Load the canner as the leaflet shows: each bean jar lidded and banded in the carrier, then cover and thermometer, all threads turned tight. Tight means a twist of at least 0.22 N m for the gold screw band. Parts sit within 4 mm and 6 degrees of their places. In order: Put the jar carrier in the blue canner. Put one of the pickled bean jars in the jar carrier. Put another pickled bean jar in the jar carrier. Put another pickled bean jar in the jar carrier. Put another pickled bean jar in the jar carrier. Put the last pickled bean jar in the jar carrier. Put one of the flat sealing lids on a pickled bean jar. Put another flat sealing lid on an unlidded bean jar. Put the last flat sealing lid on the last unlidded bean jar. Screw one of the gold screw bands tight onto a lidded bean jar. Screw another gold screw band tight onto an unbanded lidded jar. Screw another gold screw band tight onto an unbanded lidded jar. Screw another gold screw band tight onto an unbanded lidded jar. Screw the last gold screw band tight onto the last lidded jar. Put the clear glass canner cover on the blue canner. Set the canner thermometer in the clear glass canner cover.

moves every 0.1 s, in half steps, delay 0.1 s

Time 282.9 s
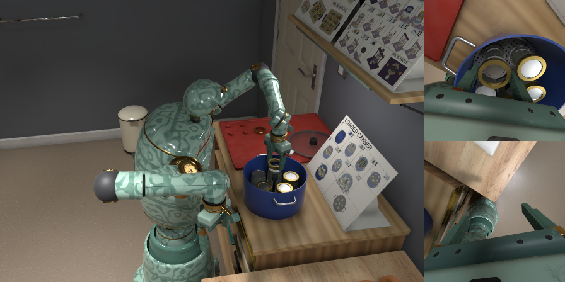C533 R504727462499600500444500417110e432668457 L567741576500600500553501415063e555665645

L500510500
L500510500
L500510500
L500510500
L498510501
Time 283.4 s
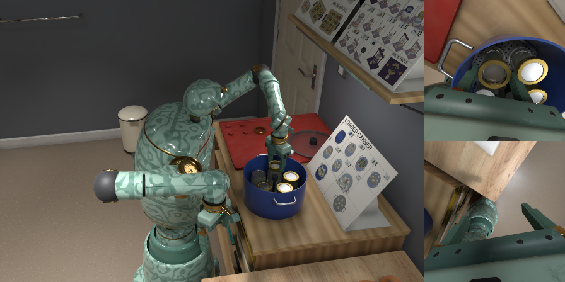C533 R504727462499600500444500417110e432668457 L568744576499600500553501415063e556667644

L498510501
L500510500
L500510500
L500500500
hold
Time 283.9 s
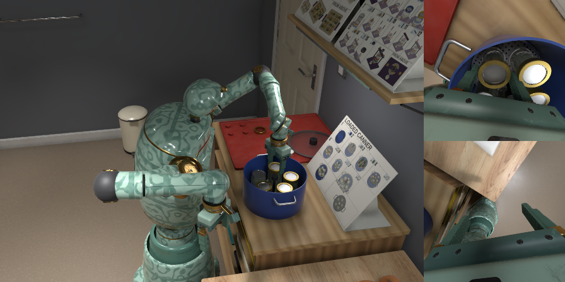C533 R504726462500600500444500417110e432668457 L568746576500600500553500415063e556668644

hold
hold
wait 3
L498502501
L498504501
L498506501500508500500
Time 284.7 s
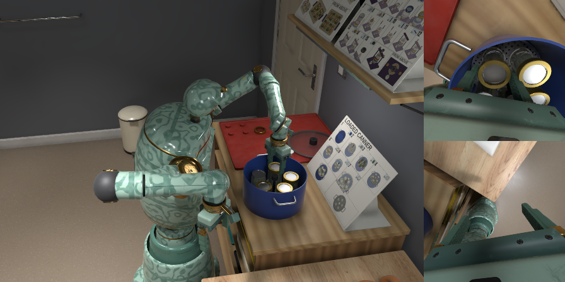C533 R504726462500600500444500417110e432668457 L568746576500600500552500415063e556668644

L500508500501524502500
L500510500501552502500
L500510500499584503500
L499510503499604503500
L499508503500610500500
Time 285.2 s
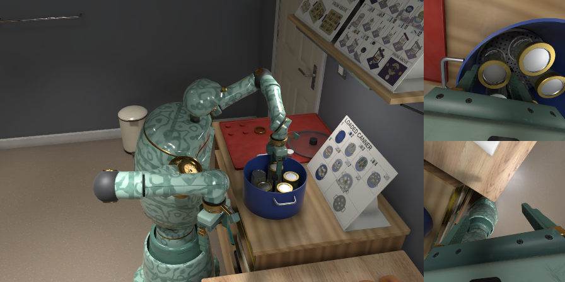C533 R504727462500600500444500417110e432668457 L568746576499600500507500400063e558673646

L501508502500610500500
L500508500500608500500
L500508500498608501500
L498510501498608501500
L499510503498608501500
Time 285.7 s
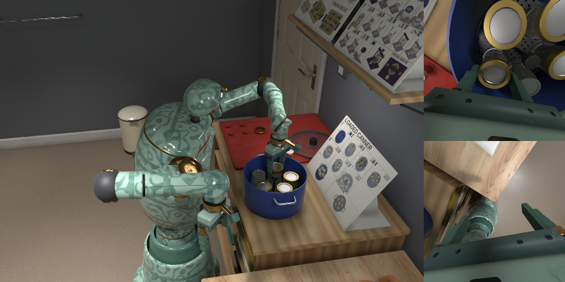C533 R504726462500600500444500417110e432668457 L568747576499600500418500442063e562684648

L499508503498610501500
L501508502498610501500
L500508500498610501500
L500510500500608500500
L498510501500610500500
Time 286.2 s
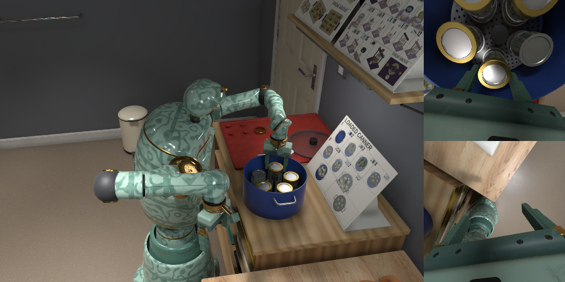C533 R504726462500600500444500417110e432668457 L568747576500600500409500541063e564695649

L498508501499608503500
L500510500499608503500
L500508500498610501500
L498508501500610500500
L500508500500608500500
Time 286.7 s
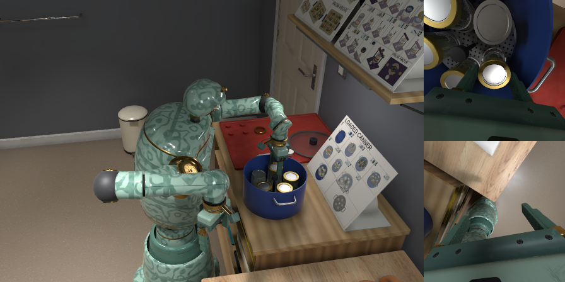C533 R504726462500600500444500417110e432668457 L568747576499600500487500599063e565705648

L500508500498608501500
L498508501498610501500
L498510501498610501500
L500510500498610501500
L500508500497608502500
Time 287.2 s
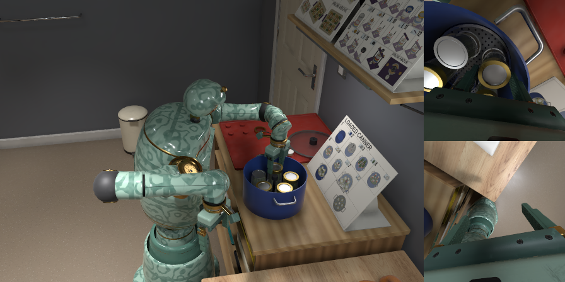C533 R504726462500600500444500417110e432668457 L568747576500600501584499554063e565716645

L500508500498598504500
L500508500499580503500
L500508500499552503500
L498508501499522503500
hold
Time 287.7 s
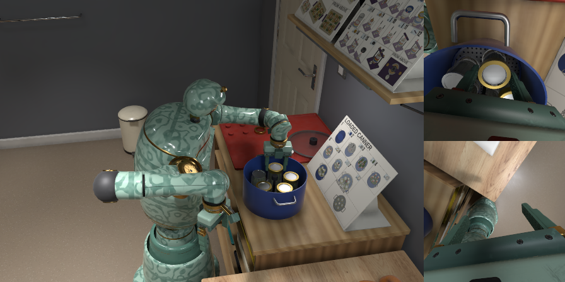C533 R504726462500600500444500417110e432668457 L568747576500600500600500497063e565721643

hold
L500500500500500500510
L500500500500500500507
hold
L498492501499486503500
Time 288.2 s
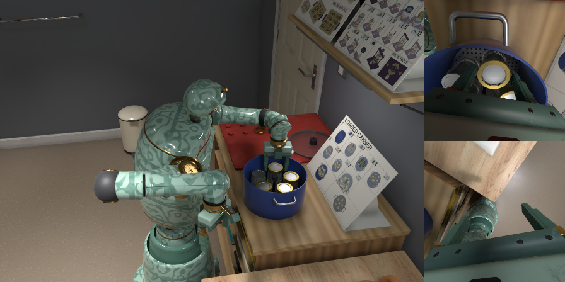C533 R504727462499600500444500417110e432668457 L568747576500600500600500497070e565721643

L497482499499464503500e505458511
L499476498500436500500e506422520
L500476500502410499500e502412521
L500482500500398500500
L500490500500396500476
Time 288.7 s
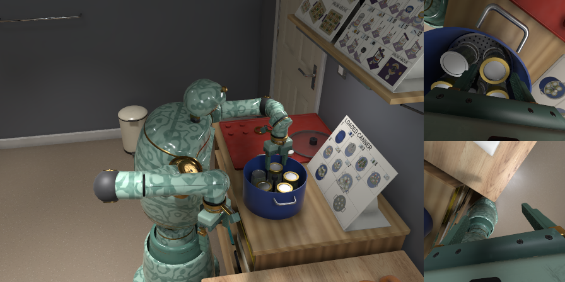C533 R504726462500600500444500417110e432668457 L568742576499600501586500550070e566707646

L500496500500394500500
L500498500502394499500
L497498499502394499500
L497498499500394500500
L500498500500396500500
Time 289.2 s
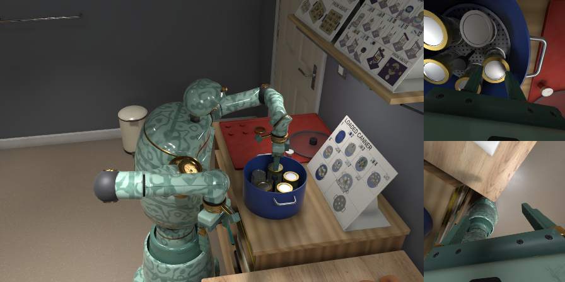C533 R504727462499600500444500417110e432668457 L568742576499600500504500600046e564693648

L500498500500394500500
L497498499502396499500
L497498499503394501500
L499502498501394502500
L500506500500394500500
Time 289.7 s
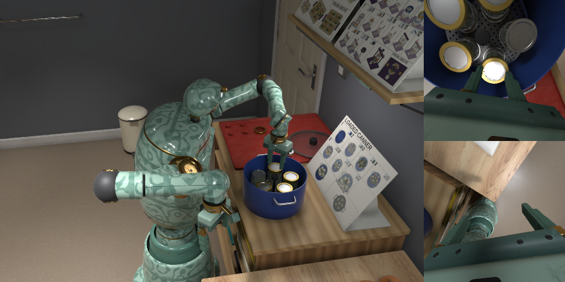C533 R504727462499600500444500417110e432668457 L568742576499600501417499555046e561681648

L500506500500404500500
L498506501500418500500
L497506499500444500500
L500502500500478500500
hold
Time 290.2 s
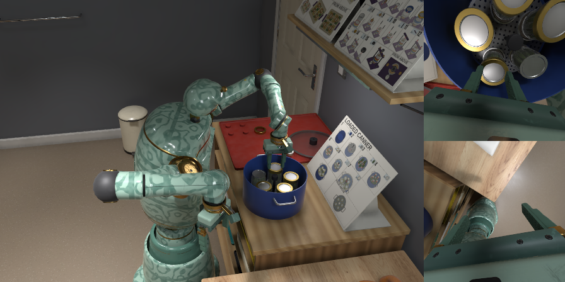C533 R504726462500600500444500417110e432668457 L568744576500600500401500486047e558673647

L498502501
L498502501500500500500
L498504501
L498510501
L498516501501510502500
L498522501501526502500
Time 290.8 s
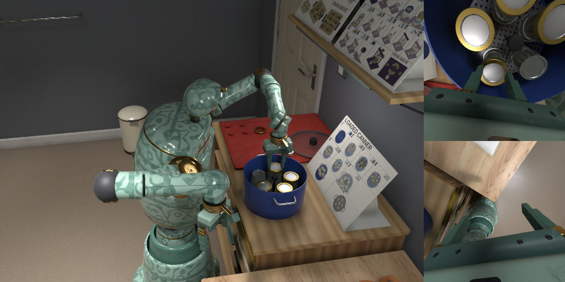C533 R504726462500600500444500417110e432668457 L568744576500600500401500486046e558673647

L499526503501554502500
L499528503499582503500
L499530503499600503500
L501530502501604502500
L503528501501606502500
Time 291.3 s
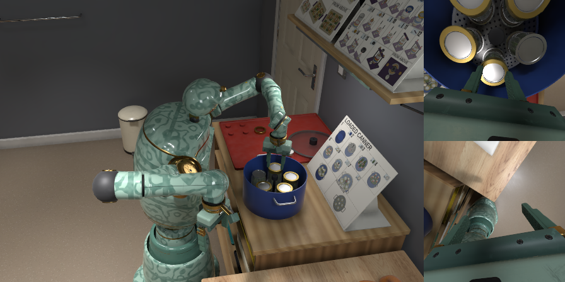C533 R503726462500600500444500417110e432668457 L567744576500600500414500550046e561682648

L504528502499606503500
L503530501498606501500
L503530501498606501500
L504528499499606503500
L503528498499606503500
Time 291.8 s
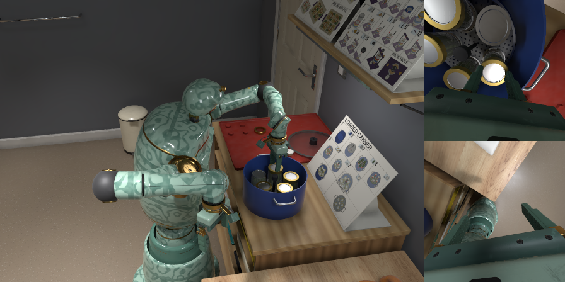C533 R503726463500600500444500417110e432668457 L567744576500600500485500599046e563691649

L503530498498606501500
L502530499498606501500
L502530499498606501500
L501528497499606503500
L501528497499598503500
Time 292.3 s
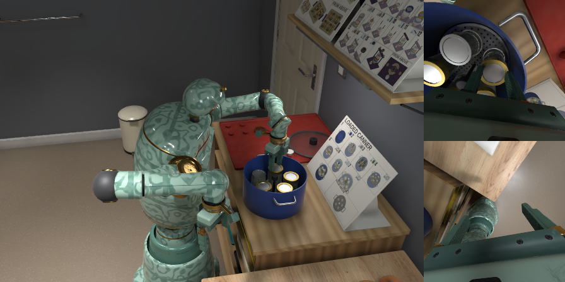C533 R504726462500600500444500417110e432668457 L568744577500600500574499567046e565701648

L501528497499584503500
L501530497499570503500
L498532497499554503500
L498532497499546503500
L498532497499542503500
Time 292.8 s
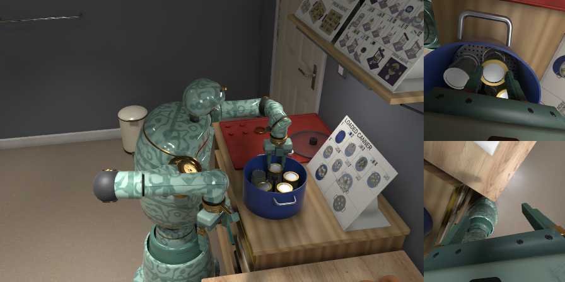C533 R504726462500600500444500417110e432668457 L568744577501600500600499502046e565708646

L498532497499534503500
L499532498501524504500
L496532498501518504500
L496530498499518503500
L496530498499518503500
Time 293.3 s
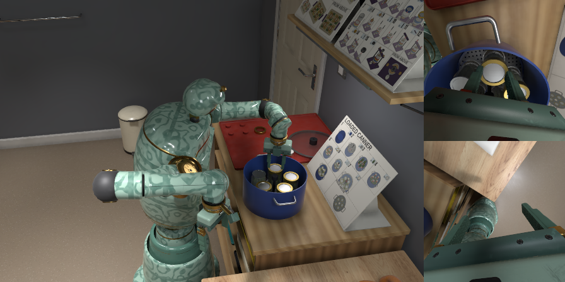C533 R503726462500600500444500417110e432668457 L568744576501600500597499477046e565711646

L496532498501516504500
L496532498501512504500
hold
hold
L499496498
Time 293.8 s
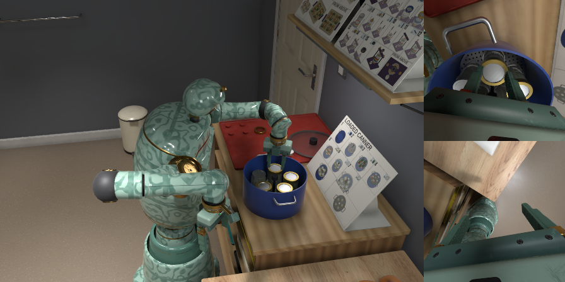C533 R504726462500600500444500417110e432668457 L568744576501600500595499468046e565712646

L497484499499504503526
L497452509498496501500
L496424527500482500500
L499440559500456500500e478420561
L499476588500434500500
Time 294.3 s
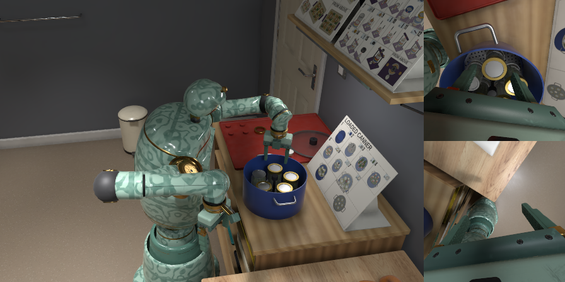C533 R504726462500600500444500417110e432668457 L568735579500600500596500473072e565702648

L498496603500424500500
L497500606501424502500
L498502603501424502500
L498506603501424502500
L497510606501422502500
